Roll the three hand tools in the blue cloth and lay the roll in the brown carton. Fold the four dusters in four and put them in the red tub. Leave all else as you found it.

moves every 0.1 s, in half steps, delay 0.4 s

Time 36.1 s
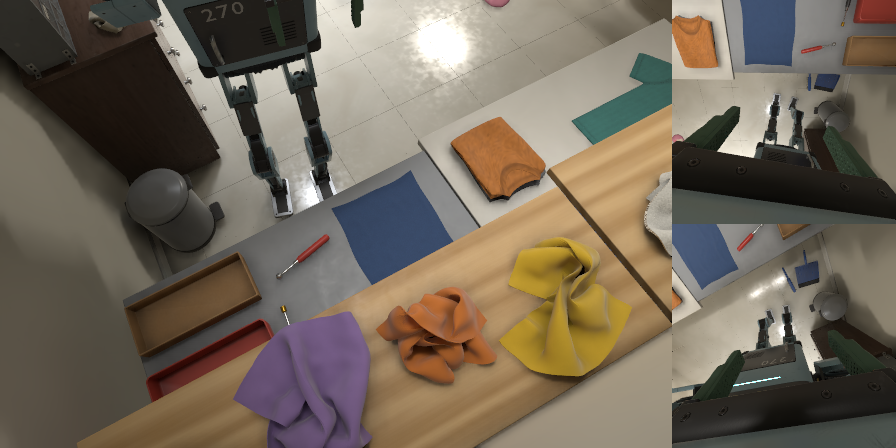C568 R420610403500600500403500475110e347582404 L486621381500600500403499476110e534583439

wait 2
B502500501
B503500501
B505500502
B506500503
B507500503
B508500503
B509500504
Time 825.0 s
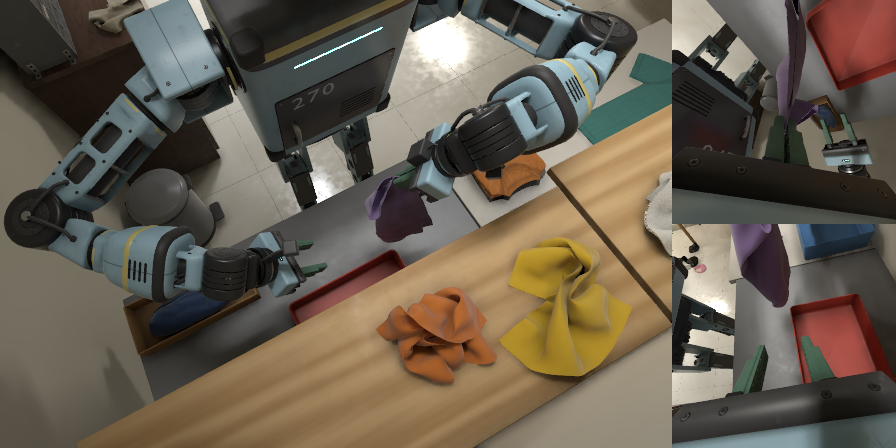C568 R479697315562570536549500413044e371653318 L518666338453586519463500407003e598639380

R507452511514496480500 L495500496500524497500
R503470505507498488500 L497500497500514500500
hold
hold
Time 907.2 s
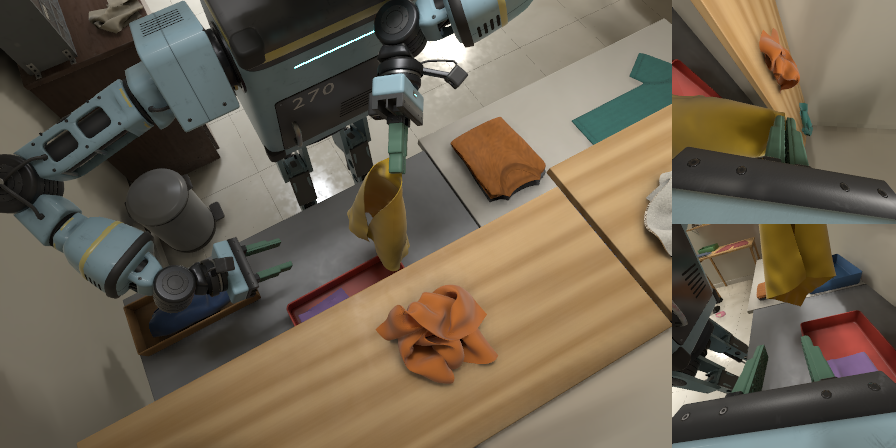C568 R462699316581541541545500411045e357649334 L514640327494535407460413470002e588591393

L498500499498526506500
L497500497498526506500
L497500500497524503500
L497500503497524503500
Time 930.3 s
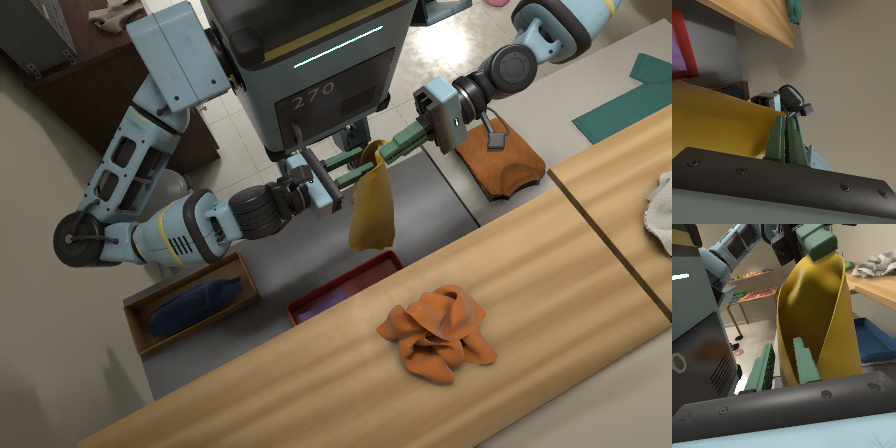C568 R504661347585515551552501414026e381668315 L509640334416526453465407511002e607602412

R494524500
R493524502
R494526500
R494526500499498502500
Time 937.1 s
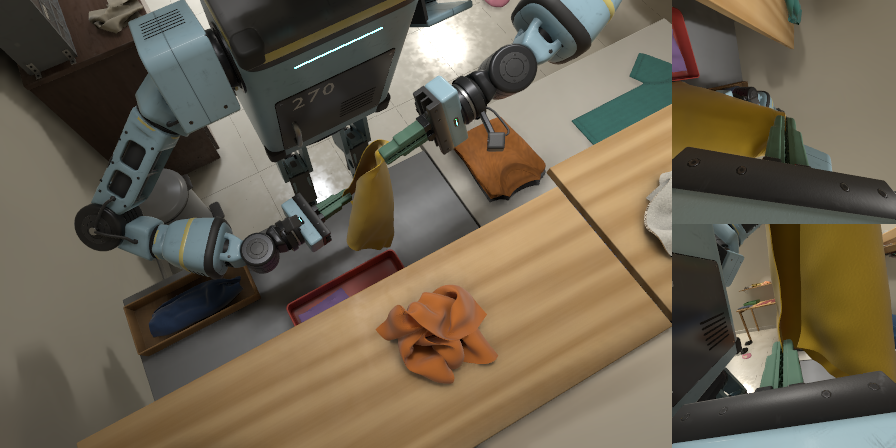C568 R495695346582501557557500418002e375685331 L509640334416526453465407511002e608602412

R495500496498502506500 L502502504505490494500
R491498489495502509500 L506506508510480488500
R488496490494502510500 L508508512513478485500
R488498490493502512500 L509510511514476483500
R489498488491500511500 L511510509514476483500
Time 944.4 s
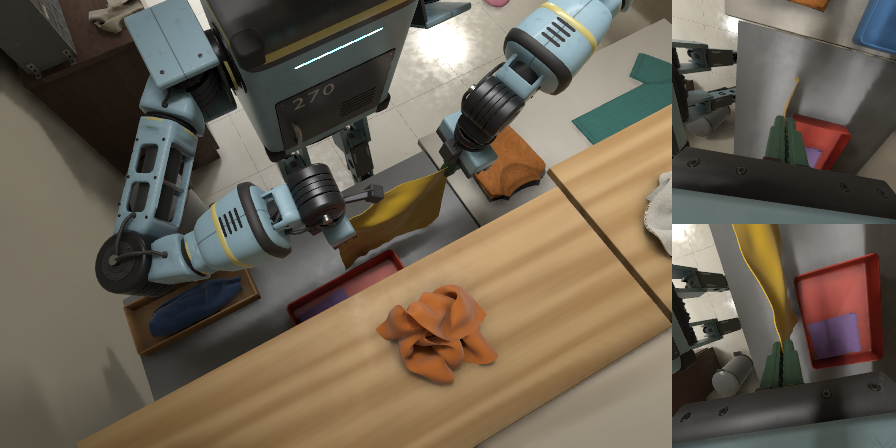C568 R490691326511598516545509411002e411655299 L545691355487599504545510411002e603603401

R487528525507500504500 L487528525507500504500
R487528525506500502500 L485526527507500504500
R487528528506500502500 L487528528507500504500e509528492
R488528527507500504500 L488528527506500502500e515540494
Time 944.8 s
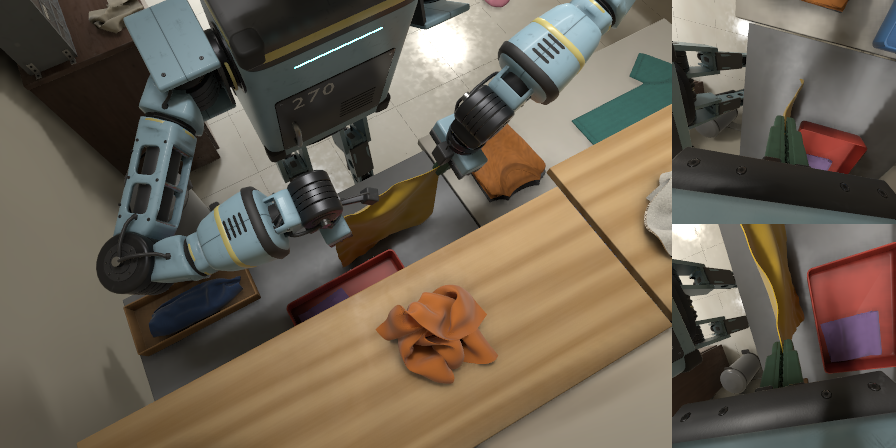C568 R487698331508597521544516412002e409658300 L543698360484598509545516412002e603607399

R487528525507500504500 L488528527507500504500
R487528525507500504500 L487528525507500504500
R487530525507500504500 L485528524506500505500
R488528524507500504500 L487528525507500504500e508534494
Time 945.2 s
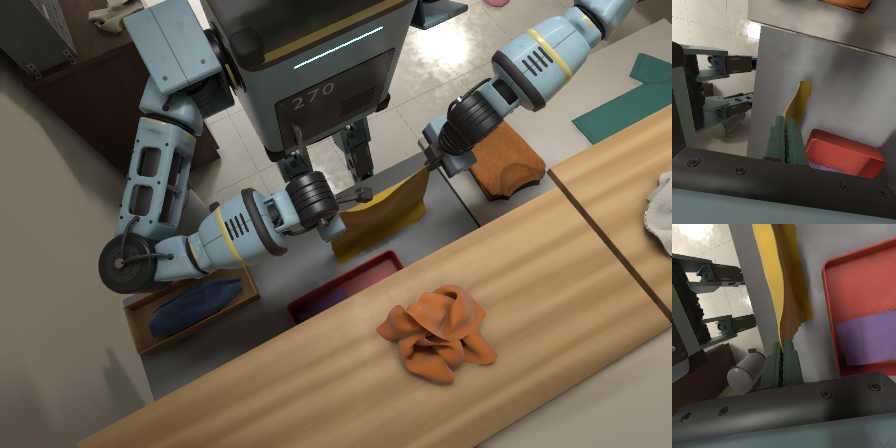C568 R484704337506596526544521413002e408662301 L540704366482597515544521413002e604610396

R488528524507500504500 L489528525507500504500e511544496
R487528525507500504500 L489530525507500504500e508538496
R487530525507500504500 L487530525507498504500
R488528524507500504500 L487528525507500504500
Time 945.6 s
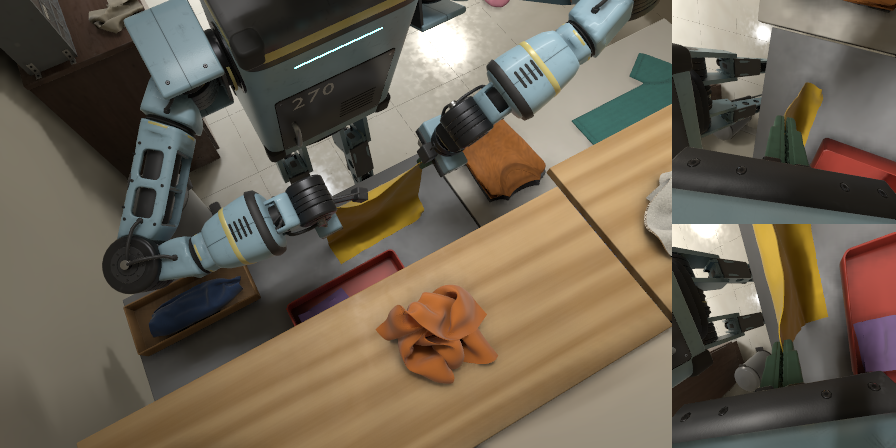C568 R481710343503595531543527414002e406666303 L537710371479596520543527414002e605617394

R485530524507500504500 L487530525507500504500
R488528524506500502500 L488528524505500504500e504536495
R488530524506500502500 L488528524505500504500e509546502
R489528522505500504500 L489528522506500502500e506540500
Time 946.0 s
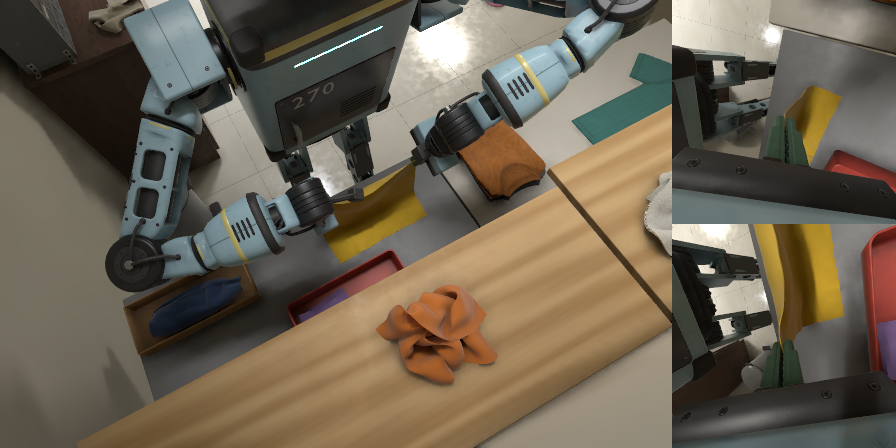C568 R478717348500593537542533416002e404670305 L534717377476594525543533416002e606625393

R494516513503500503500 L494516513
L499506504502500501500
L500500500
hold
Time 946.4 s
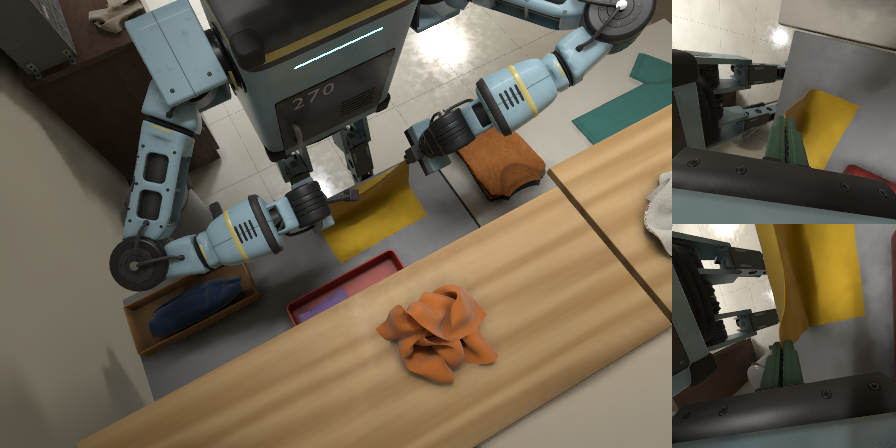C568 R476723353498591541542538417002e403674307 L532723382474592529542537417002e607633392

hold
hold
hold
hold
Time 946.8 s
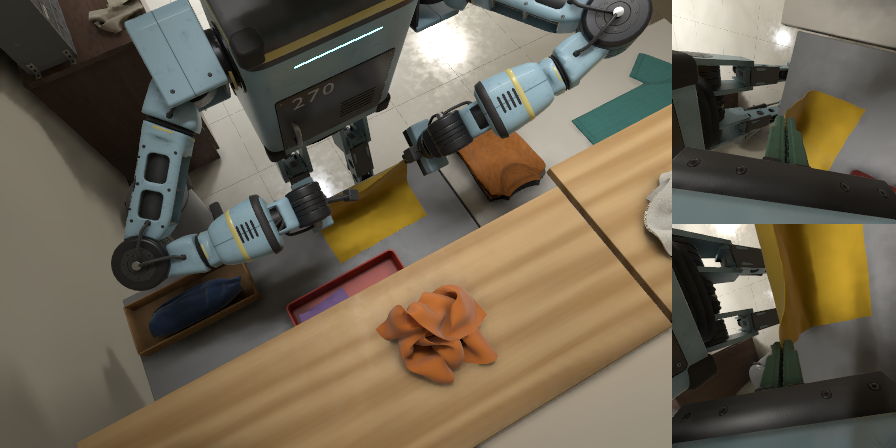C568 R475725355497591542541539418002e403675307 L531725383473591530542539418002e607636392

R493514515502500501500 L493514518502500501500
R486528530506500502500 L487528531504500501500e502538501
R486530530506500502500 L487530528506500502500e505550507
R490526518506500502500 L493526518505500504500e505538507
R498520506 L499520507505500504500e500522503
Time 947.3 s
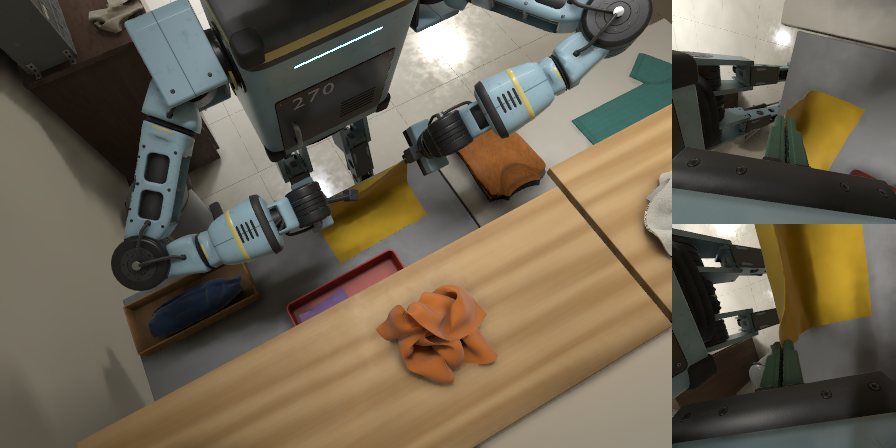C568 R475725355497591542541539418002e403675307 L531725383473592530542539418002e607636392

R504512493503500503500 L504514493504500501500e500512500
R511508478503500503500 L511508478503500500500e498504499
R517508467 L516508469503500503500e500502500
R519506461502500501500 L519506461503500503500
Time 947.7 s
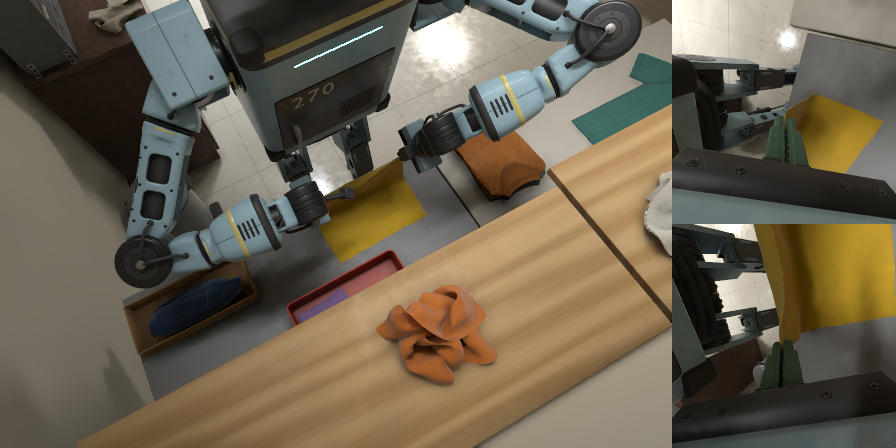C568 R472730360496589545541542419002e401679310 L529730388472590533541542419002e608644392

R519506461503500503500 L519508461
R517512464 L518512466503500500500
R516516469503500500500 L516514469
R513518472 L513518472502500501500
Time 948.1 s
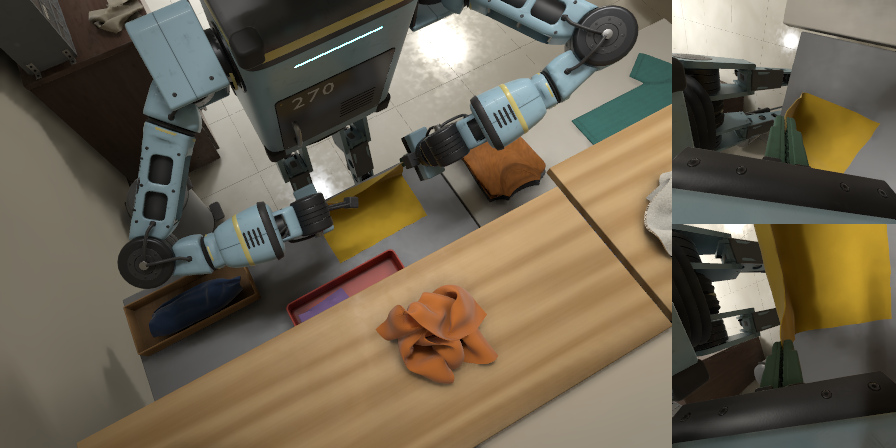C568 R474733356495588547540545420002e403679309 L531733385470589536540545420002e608646392

R513522472502500501500 L513522475503500503500
R512526473 L513526475
R512526476502500501500 L513528475
R510528479502502501500 L512528479503500500500
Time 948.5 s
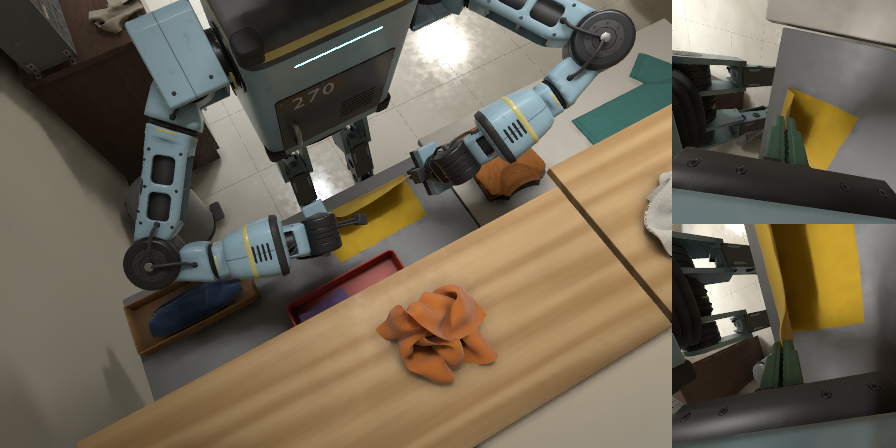C568 R478736348494587549540548422002e406679309 L535735377470588537540547421002e607647391

R508528481502502501500 L510528482
R509530484502500501500 L507530485502500501500
R507530485502500501500 L507530485502500501500
R507532485502500501500 L506532487
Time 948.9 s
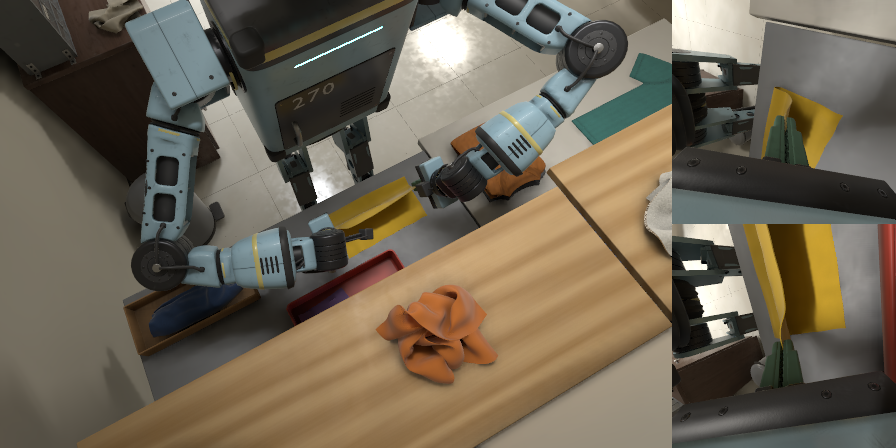C568 R481741342493586551539549422002e409681309 L538741371469587539539549422002e605651390

R506534487503500500500 L506534490502500501500
R505536488504500501500 L505536491503500503500
R505534491 L504534493
R504522495 L503522497
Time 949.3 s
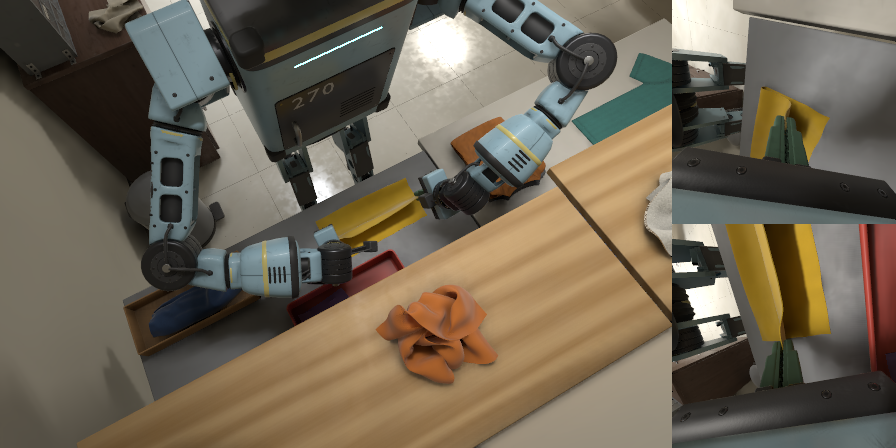C568 R483747339492585552538551423002e412683309 L540747367468586541539551423002e603656388

hold
hold
hold
hold
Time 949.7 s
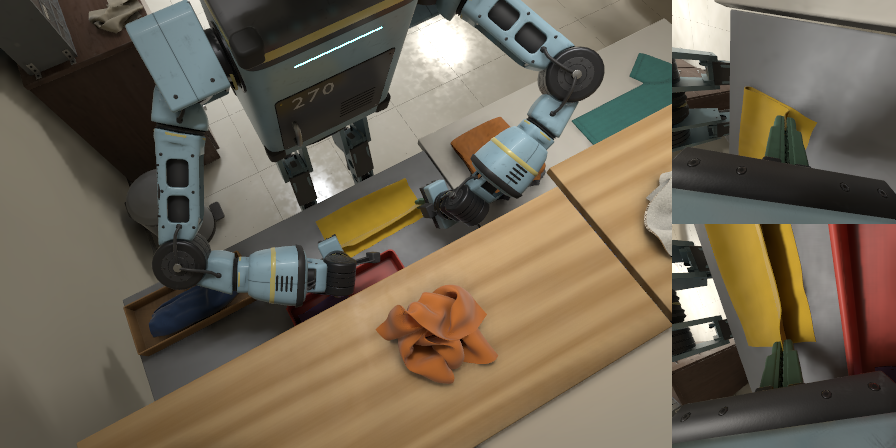C568 R484754336492584554538553424002e415686311 L540754365467585542538553424002e601662387

hold
R500500500500500500524 L500500500503500500524
hold
L500500500500500500500
L500500500
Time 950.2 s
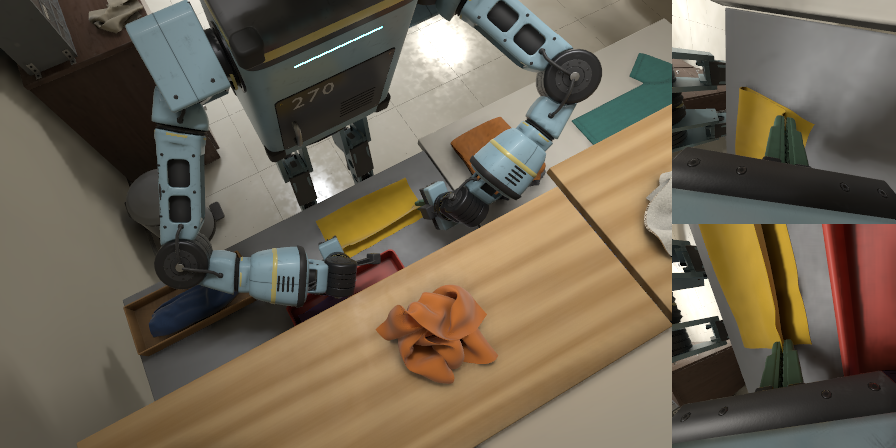C568 R484756336492584554538553424002e415687311 L541756365467585542538552424002e600663387

hold
hold
R499488489 L506488490491500498500
R499476476e500480487 L515474479484498497500e516466506
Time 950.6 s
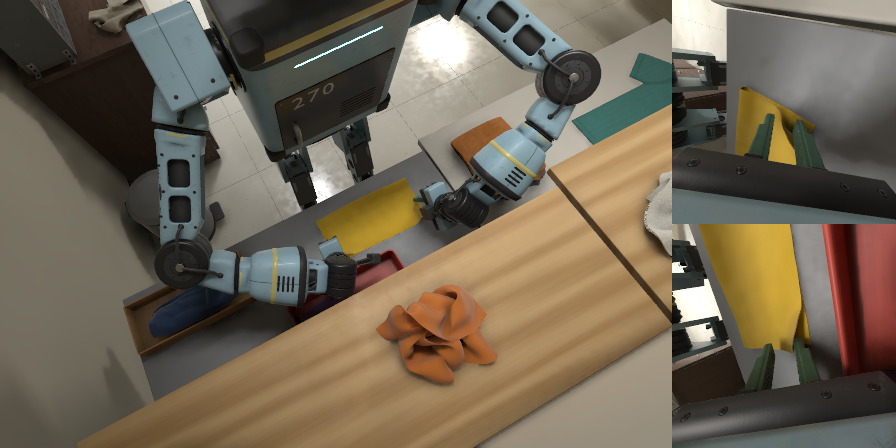C568 R484756336492584554538553424026e415687311 L541756365467584543538553425026e600663387

R501470474 L518468479483498496500
R501470483 L515470482483498496500
R505468488494500498500 L513470485480498496500
R506468490487500494500 L513468487478496498500
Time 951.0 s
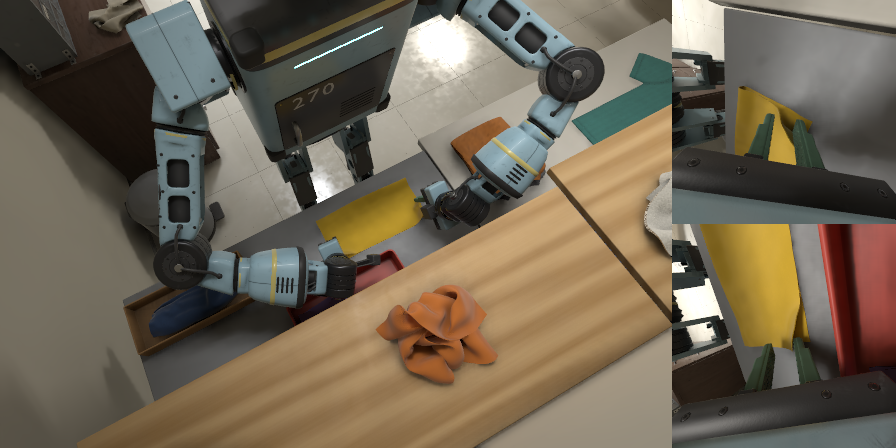C568 R484754334492584554538553424026e415686311 L542754364468586539539549422026e601662387

R508466491484500491500 L511468491477496499500
R508464491484500491500 L511468493477498499500
R509462495484500491500 L509466495478498498500
R510464498485500493500 L508468496480498499500
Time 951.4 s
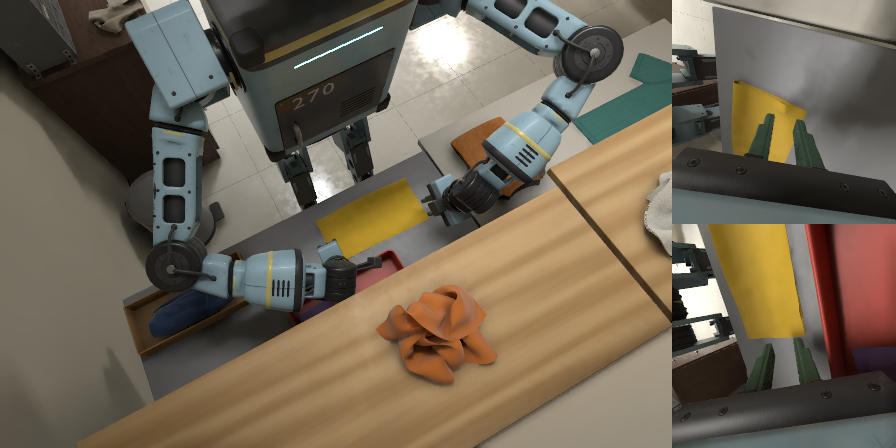C568 R485747330493586551539550422026e414682308 L545747360470592525542536417026e605653390

R507478498491498495500 L505480497487498500500
R503492500
hold
hold
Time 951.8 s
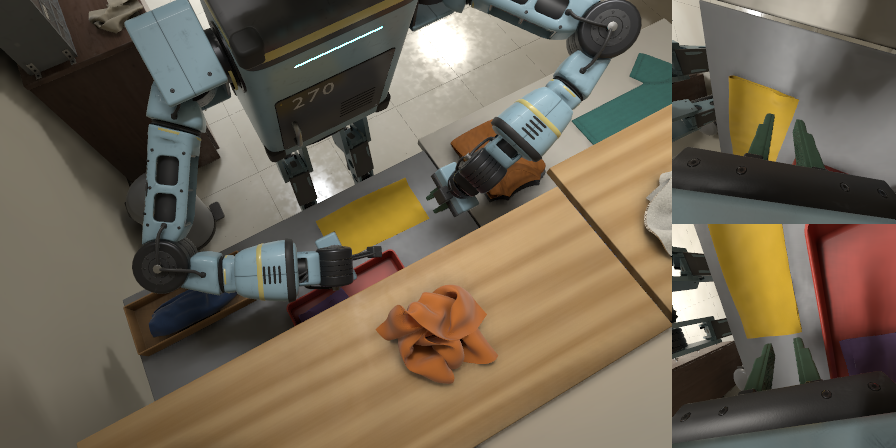C568 R487739329499592540541537417026e411678307 L547740358471595508544521413026e611647397

R517500527496500499512 L512488507495500503519
R533502557491500498500 L525474513491498508500
R541502569490500499500 L533468517489498509500
R540502565490500499500 L530468517491498508500
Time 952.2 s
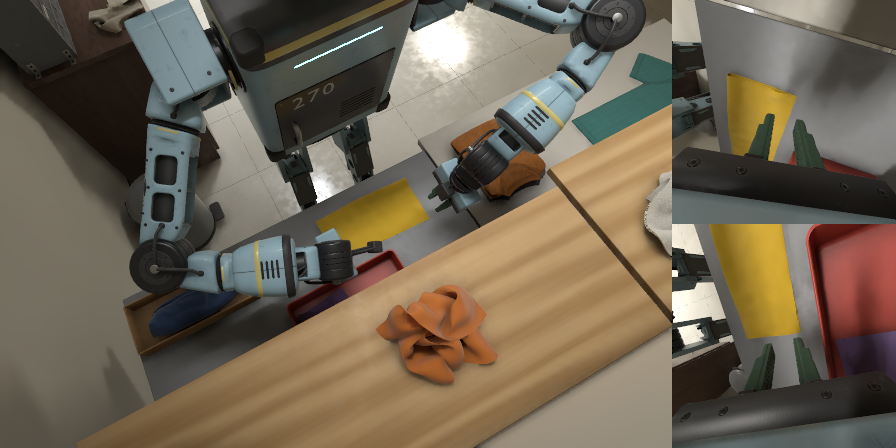C568 R487737329500593537542534416026e411676306 L548738358471596504545518412026e612645400

R538502561488498498500e556514502 L528466516492498509500e520482564
R539504559488498498500 L528466516492500509500
R542502559488500498500 L530466517491500508500
R542502559488500498500 L530464520489498509500
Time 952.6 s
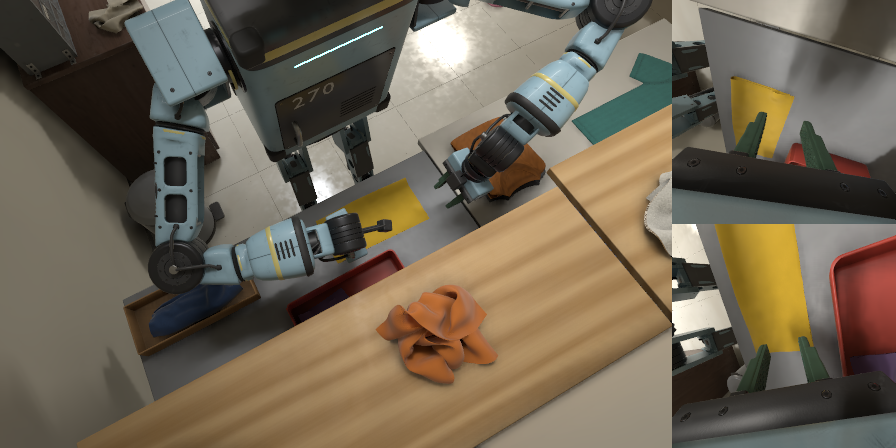C568 R494738340500595531543528414038e417679306 L553733361466594498545514412045e616643410

R543504557490498497500 L530462520491498511500
R543504554491498498500 L530462520492498509500
R543508552490500499500 L529460519491498511500
R544510550489500501500 L527458520487498513500
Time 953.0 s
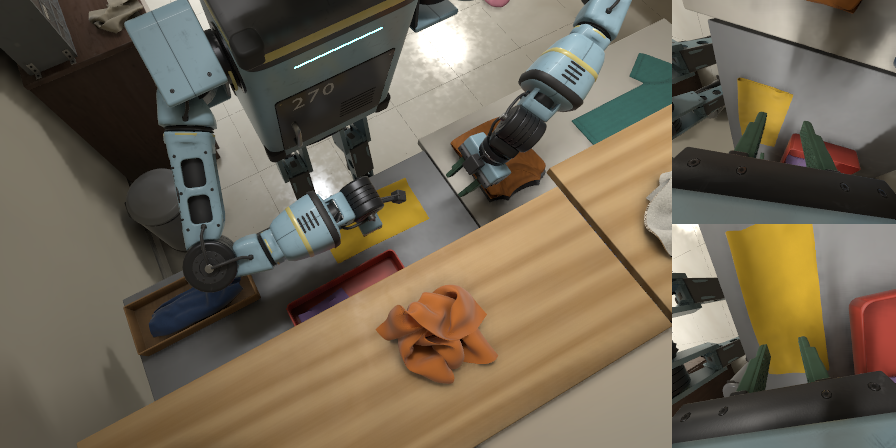C568 R503738353501597523543520412038e430683308 L560725365460591491544511411045e620640424

R543516552487498503500 L528458523486500514500
R544524550487498503500 L526456525487500515500
R544532547489500501500 L525454526487500515500
R545536546489500501500 L525452526486500517500
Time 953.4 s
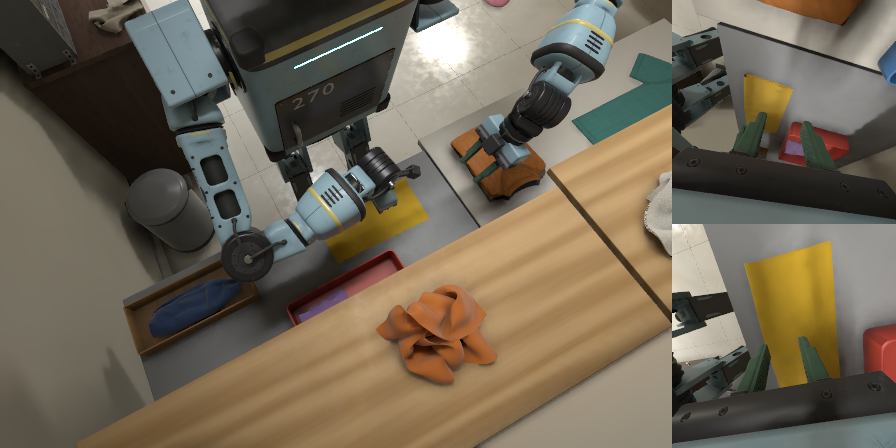C568 R511740364502599516544514411038e445687313 L566717368454587485545508411045e621640442

R545538546489500501500 L524452528486498517500
R543536542489500501500 L524454528487498515500
R526522525 L514472517492500509500
hold
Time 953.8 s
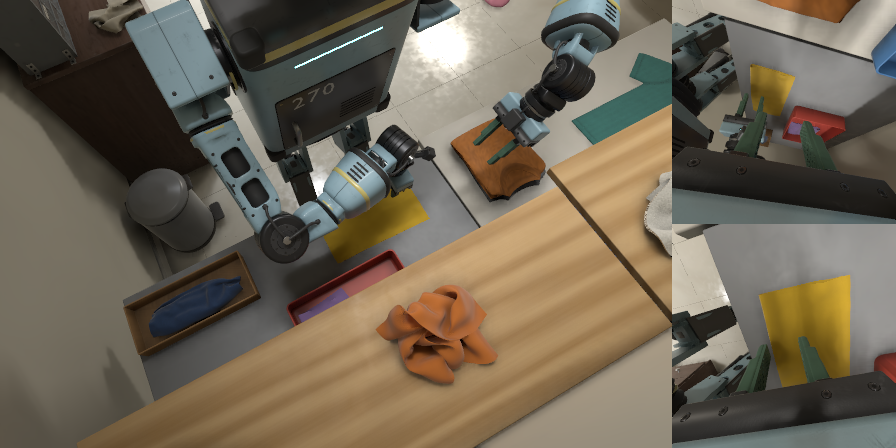C568 R522746376500600506545506411038e461691322 L572706375443578474545503411045e618641460

hold
L498500499
R500502500
R502512501e503496500
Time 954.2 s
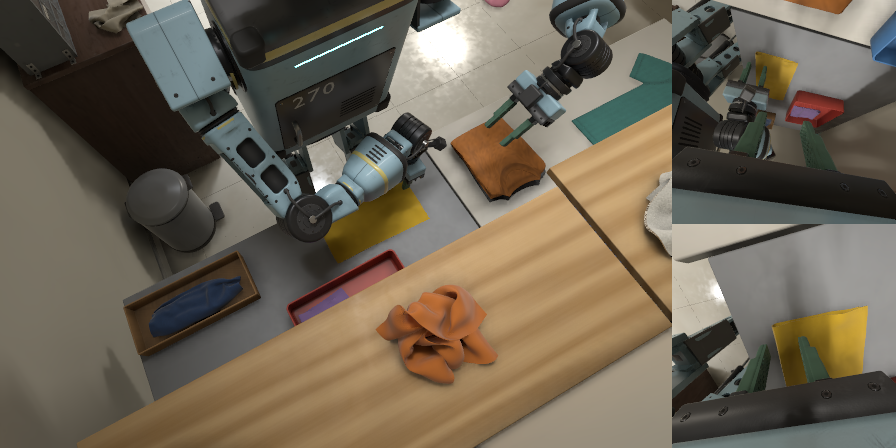C568 R530752384499600500545500411038e471693333 L576698380437571468545499411045e614643473

R502522501
R502526501
R500526503
R500516503
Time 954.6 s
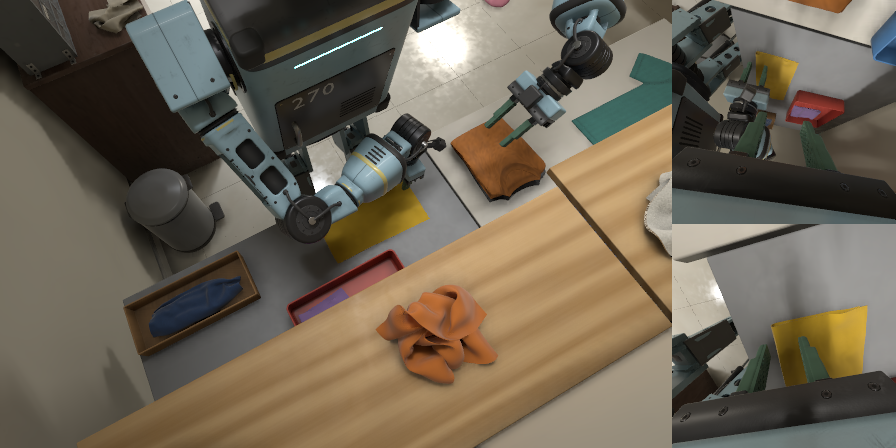C568 R530752383499600500545500411038e471693333 L576698379437571468545500411045e614643473

hold
hold
hold
R500502500
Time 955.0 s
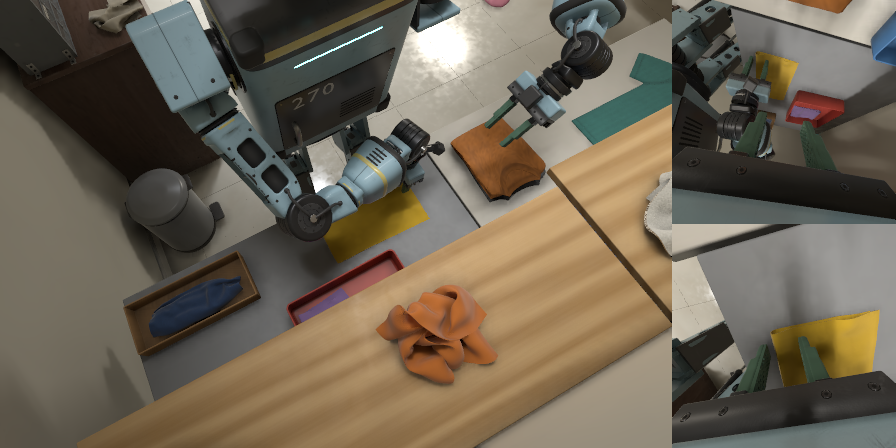C568 R530757384499600500545500411038e471694334 L576698379437571468545500411045e614643473

R500506500
R500508500
R500508500
R500508500
R500510500
R500510500
